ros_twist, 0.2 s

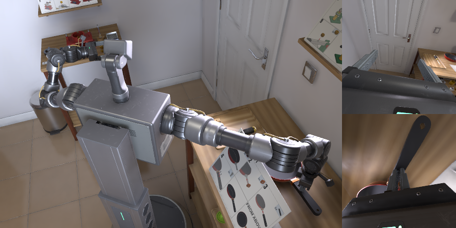R 171 -773 925, 0 0 -100, -98 18 0, 7. L 495 348 1242, 67 -72 -15, -74 -66 -12, 110. Base. Camera -673 -568 2162, 63 31 -71, 38 -92 -7

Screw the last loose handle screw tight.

right_twist: {linear: {x: 0.000, y: -0.002, z: 0.000}, angular: {x: -0.01, y: 0.00, z: -2.03}}
right_gripper: {position: 0.000}
left_twist: {linear: {x: 0.000, y: 0.000, z: 0.000}, angular: {x: 0.00, y: 0.00, z: 0.00}}
left_gripper: {position: 0.110}
cmd_vel: {linear: {x: 0.000, y: 0.000}, angular: {z: 0.00}}
